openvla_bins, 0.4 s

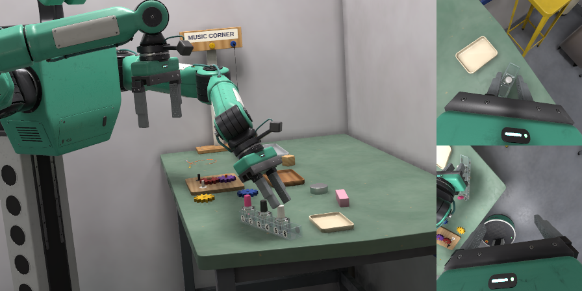R -122 -61 1386, 8 98 19, -51 21 -84, 110. L 140 125 1494, 50 84 -19, -64 22 -74, 34. Camera 502, -8 -98 -19

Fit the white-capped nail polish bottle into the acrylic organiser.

128 128 128 128 128 128 255 107 72 131 128 128 128 114
